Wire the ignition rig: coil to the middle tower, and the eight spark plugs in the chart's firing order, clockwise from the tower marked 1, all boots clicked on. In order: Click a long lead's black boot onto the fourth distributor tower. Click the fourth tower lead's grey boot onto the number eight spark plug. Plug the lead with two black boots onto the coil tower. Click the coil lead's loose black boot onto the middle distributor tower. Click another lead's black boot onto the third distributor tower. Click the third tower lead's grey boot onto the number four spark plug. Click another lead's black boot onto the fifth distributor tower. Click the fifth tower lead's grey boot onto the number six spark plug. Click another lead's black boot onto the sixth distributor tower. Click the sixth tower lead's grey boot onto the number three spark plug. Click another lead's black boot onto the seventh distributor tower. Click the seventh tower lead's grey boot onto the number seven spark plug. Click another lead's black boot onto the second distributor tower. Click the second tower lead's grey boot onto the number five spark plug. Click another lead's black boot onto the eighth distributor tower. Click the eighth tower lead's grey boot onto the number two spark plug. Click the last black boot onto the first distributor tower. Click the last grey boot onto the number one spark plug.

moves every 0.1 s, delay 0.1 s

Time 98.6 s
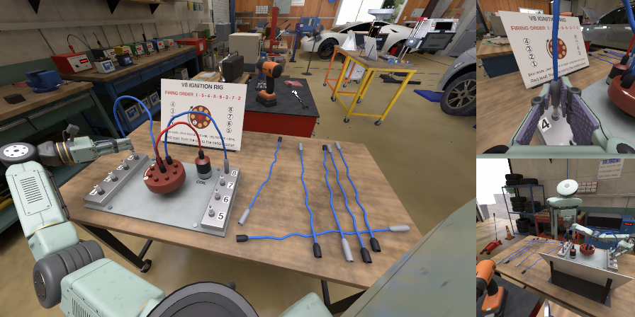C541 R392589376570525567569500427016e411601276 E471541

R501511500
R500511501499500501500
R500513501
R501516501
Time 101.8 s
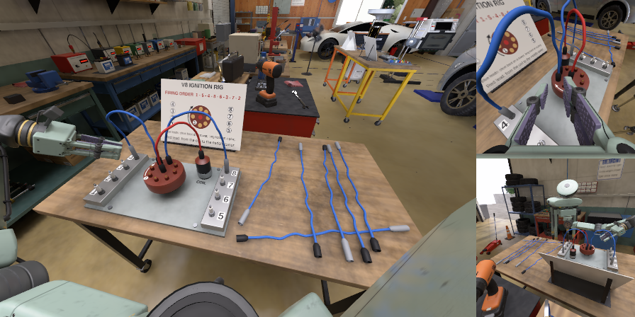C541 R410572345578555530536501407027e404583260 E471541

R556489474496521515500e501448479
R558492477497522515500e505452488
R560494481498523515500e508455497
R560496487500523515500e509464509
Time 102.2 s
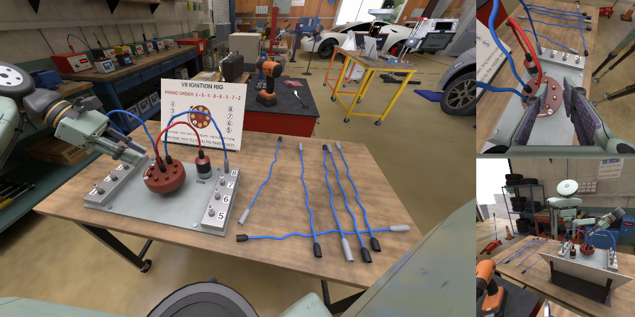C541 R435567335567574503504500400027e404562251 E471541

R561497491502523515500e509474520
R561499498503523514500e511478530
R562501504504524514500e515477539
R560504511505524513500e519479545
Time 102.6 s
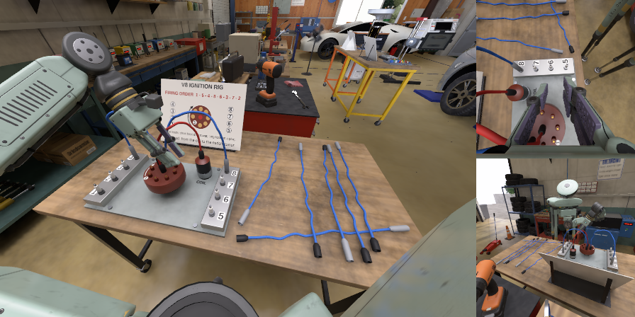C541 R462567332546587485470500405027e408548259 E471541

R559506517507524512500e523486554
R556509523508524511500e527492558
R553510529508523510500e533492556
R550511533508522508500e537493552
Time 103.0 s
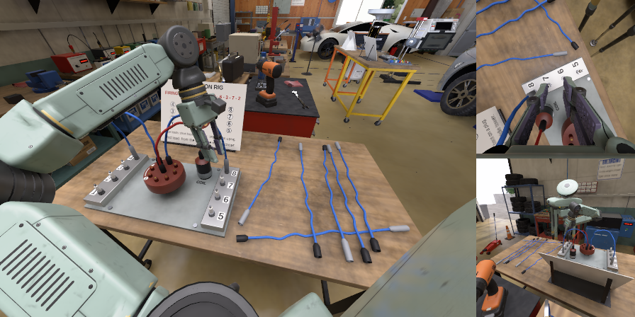C541 R487570341522596482437500422027e418542282 E471541

R548513537509521506500e539496548
R546515541509521505500e542499545
R544516544509521505500
R541516545509520504500
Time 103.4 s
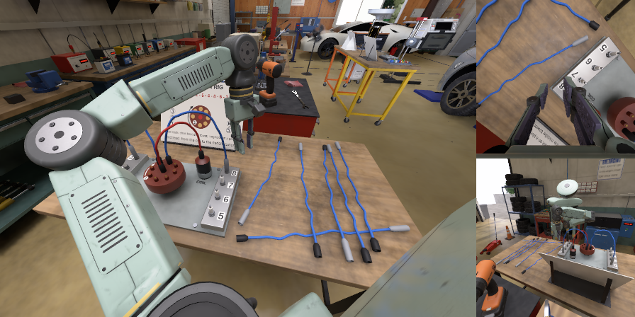C541 R508575358507599488415500447027e436539304 E471541

R540517547509520503500
R538519548509520502500
R535519548509519501500
R535520551509520500500
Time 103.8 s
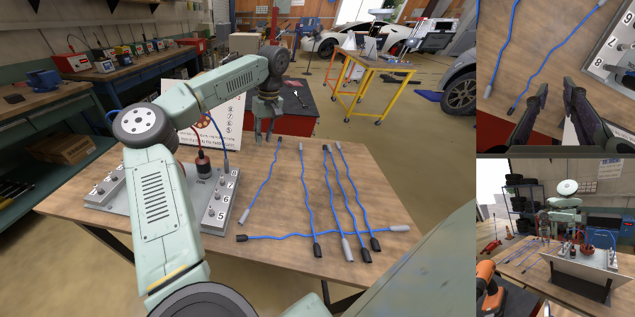C541 R525583378500600499403500475027e456543320 E471541

R534521552509520500500
R533521550508519500500
R533522551508519500500
R530522550508518499500
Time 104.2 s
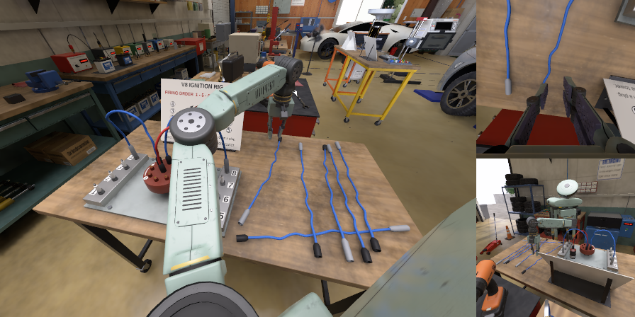C541 R541591400501600510400500506027e476549329 E471541

R526520546507517499500
R521517538506514499500
R514512526505509499500
R506507515504504499500
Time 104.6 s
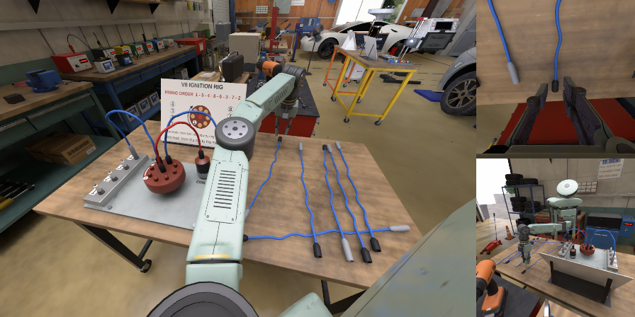C541 R552599418505598517404500529027e499556333 E471541

hold
R499501503501500500500
hold
hold
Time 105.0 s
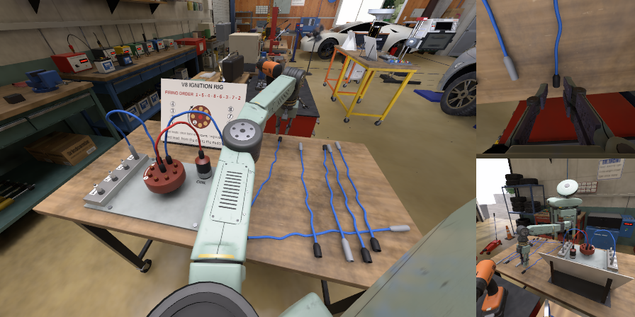C541 R553600420506598519405500531027e503558333 E471541

hold
hold
R499506502500500500505
R499513503
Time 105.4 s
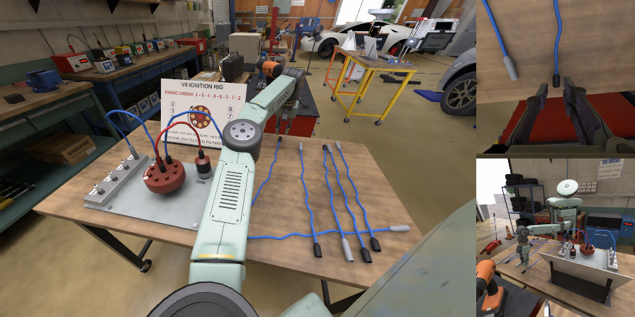C541 R553600420506598519405500531027e503558333 E471541

R499521503
R499526502
R499524501
R500519500
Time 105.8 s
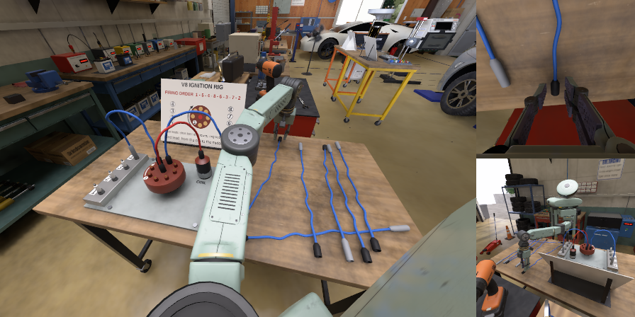C541 R552610421506598519405499531032e502562334 E471541

R500512500
R500507500
hold
hold
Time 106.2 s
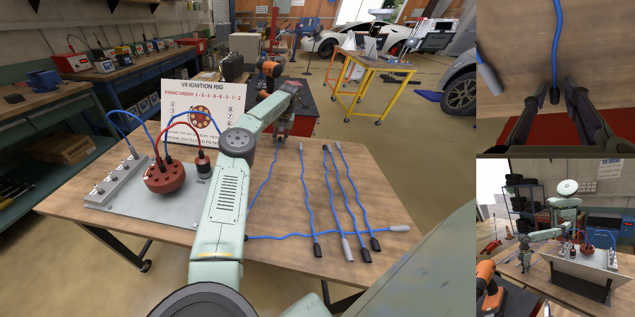C541 R552615422506598519405500531032e500565335 E471541

R500501500500500499467
hold
hold
hold
hold
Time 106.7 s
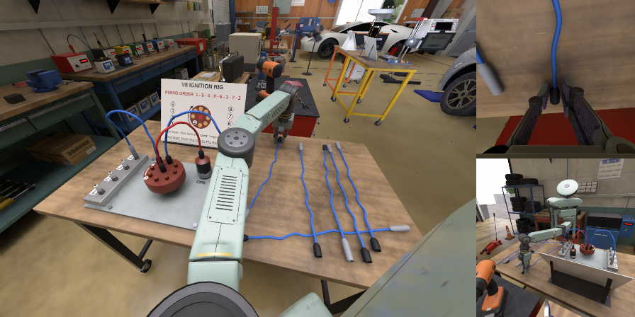C541 R552615421506598519405500531019e499565335 E471541

hold
hold
hold
R500497500
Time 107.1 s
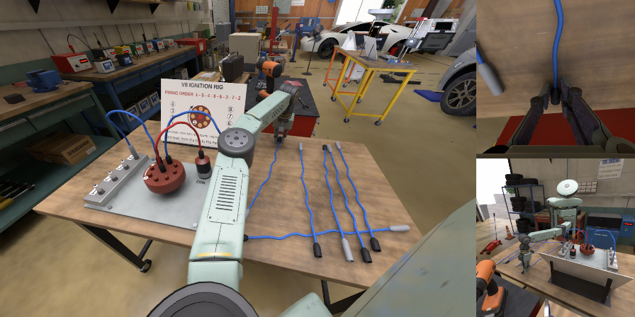C541 R552615421506598519405500531018e499565335 E471541

R500492499
R499484497
R498476495
R498476495
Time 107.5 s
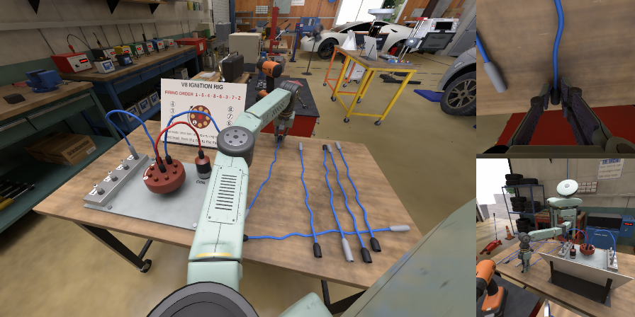C541 R552610420507598519405500531018e498561334 E471541

R499482496
R500490498
hold
R500499500
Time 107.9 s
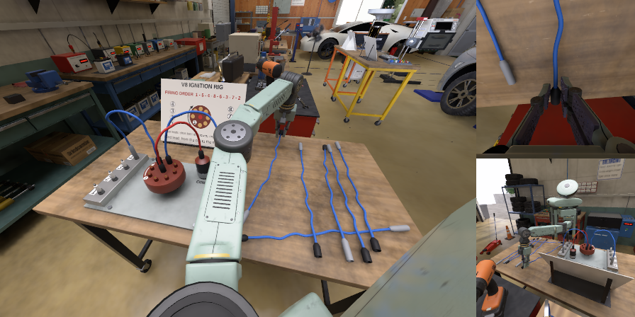C541 R551603419506598519405500531018e498559334 E471541

hold
hold
R499493497499497500500
R497484494498494499500
R494471490497491496500
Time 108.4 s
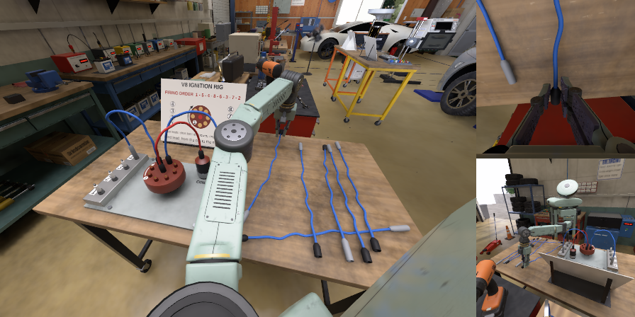C541 R551602419506598518404501529018e498558333 E471541

R490460487495487494500
R484450486494484492500
R480447486494483490500
R475447486495482488500
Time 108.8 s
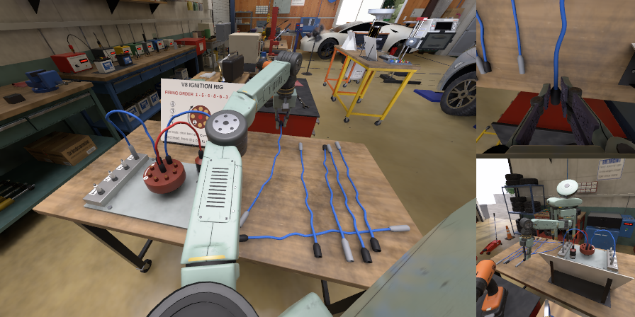C541 R547585414512598514401510510018e493550331 E471541

R472447488496481487500
R469447490496481486500
R469448492496481486500
R468449493496479486500
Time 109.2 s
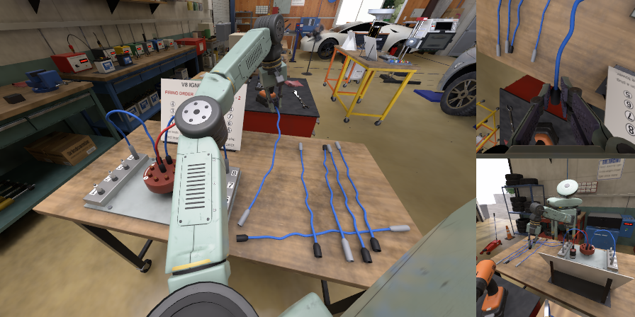C541 R535561408527595514406529482018e480541327 E471541

R469451494497478486500
R471451495497476486500
R476454496496475487500
R483459497495475488500
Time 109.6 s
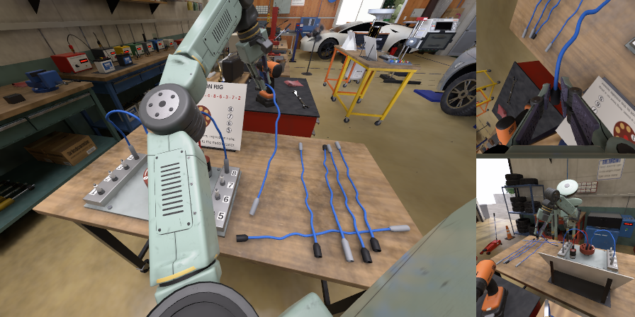C541 R522539405541589521426546451018e470534321 E471541

R490465497494477489500
R498470497493477489500
R504473497492477489500
R510478498492479490500e508493498
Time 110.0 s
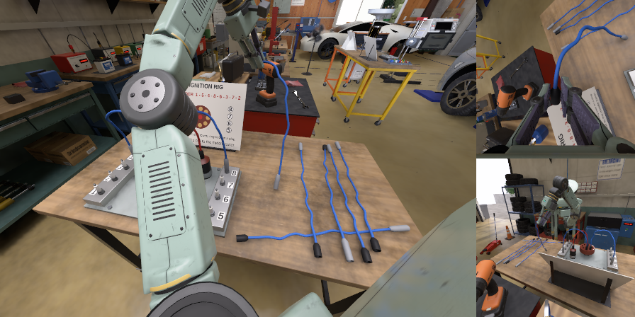C541 R517523404547583530458550425018e469527316 E471541

R512483498492482490500e507496500
R510489499494487492500
R506493499497492495500
R503497500499496498500
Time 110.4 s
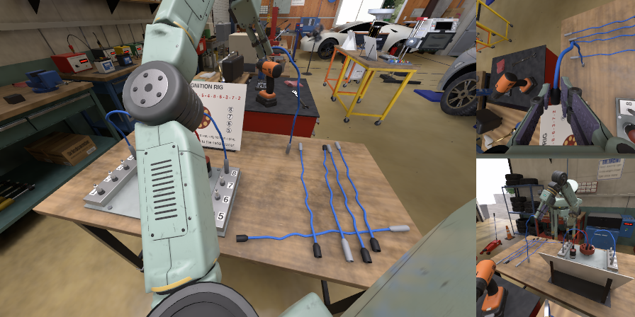C541 R521515403550580534489545411018e472525315 E471541

R501499500
R500500500500500499500
hold
hold
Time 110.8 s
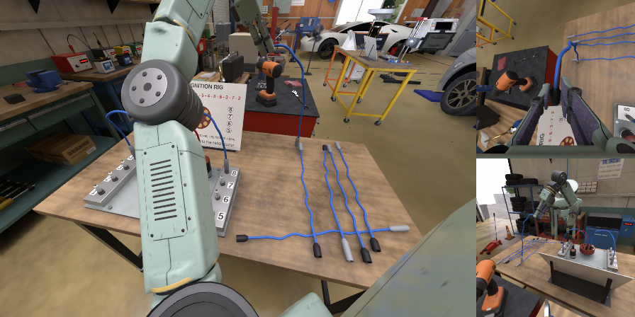C541 R522514403550579535492544411018e471525315 E471541

hold
hold
hold
hold
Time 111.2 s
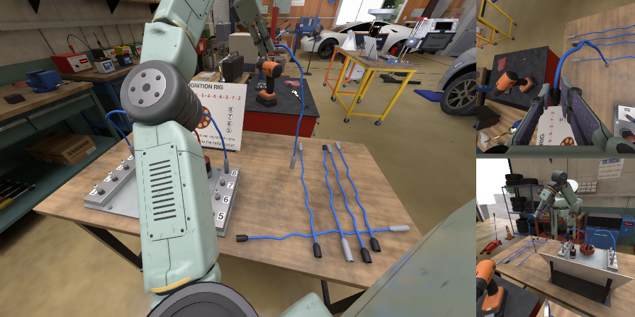C541 R522515403550579535492545411018e471525315 E471541

B499502500
B498507500
B496513500
R499499499 B494519500
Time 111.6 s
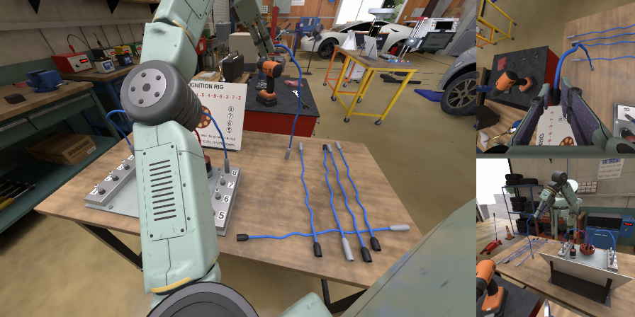C541 R522515403550579535491544411018e471525315 E471541

B492524500
B491528500
B490531500
B489535500
